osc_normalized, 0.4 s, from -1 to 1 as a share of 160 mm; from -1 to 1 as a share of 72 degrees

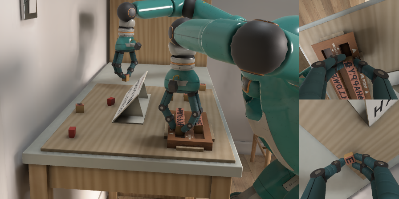R 522 -361 62, 0 0 -100, 77 64 0, 16, tips 0 -17 145, 12 19 147, -12 14 146. L 394 178 49, -1 1 -100, 87 -49 -2, 19, tips 0 19 146, 12 -16 146, -12 -19 148. Base. Camera 559 1097 382, -9 -96 -28, -100 8 3

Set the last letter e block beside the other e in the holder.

[-0.155, 0.476, 0.272, -0.014, -0.028, 0.215, 0.97, 0.000, 0.000, 0.000, 0.000, 0.000, 0.000, 0.000, 0.000, 0.000, 0.028, 0.003, 0.076, 0.000, 0.000, -0.042, 0.54, 0.000, 0.032, 0.001, 0.000, -0.029, 0.006, 0.000, -0.025, 0.001, 0.000, 0.000, 0.000]
